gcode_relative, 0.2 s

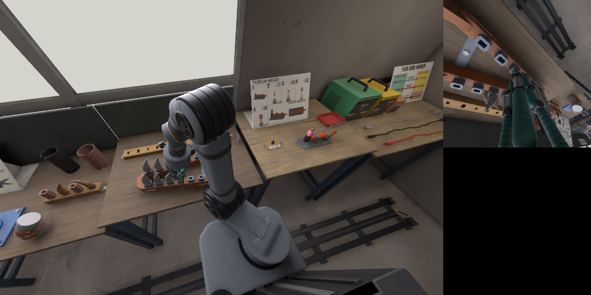R 408 248 108, 6 18 -98, -99 13 -4, 20. Base. Camera 15 148 729, 62 -17 -76, -27 -96 0

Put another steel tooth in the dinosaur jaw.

G91 G1 X-0.1 Y-0.1 Z-5.1 A0.0 B0.0 C0.0 S0.1
